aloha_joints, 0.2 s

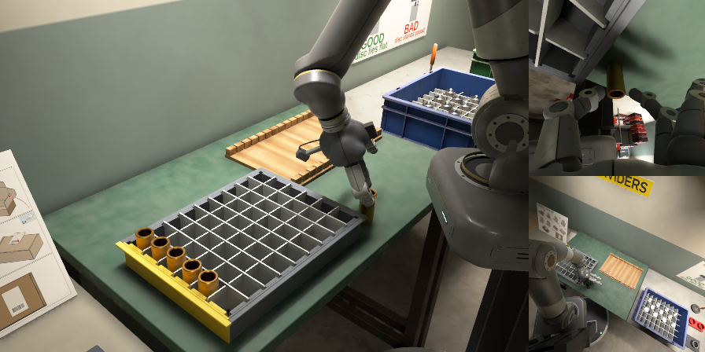R joints 23 15 9 139 -33 60 75, 270 -111 931, -44 -8 -89, -1 -100 10, 41, tips 0 -33 176, 30 122 159, 0 32 178, -30 125 157. Torso joints 768. Base. Camera 433 822 1501, 5 -86 -51, -100 -7 2
[0.406, 0.271, 0.156, 2.432, -0.581, 1.050, 1.317, 0.27, 0.000, -0.033, 0.176, 0.030, 0.122, 0.159, 0.000, 0.032, 0.178, -0.030, 0.125, 0.157, 0.768, 0.000, 0.000, 0.000]

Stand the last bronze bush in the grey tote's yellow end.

[0.403, 0.286, 0.153, 2.437, -0.580, 1.020, 1.337, 0.22, 0.000, -0.029, 0.176, 0.030, 0.125, 0.156, 0.000, 0.028, 0.178, -0.030, 0.125, 0.157, 0.768, 0.000, 0.000, 0.000]
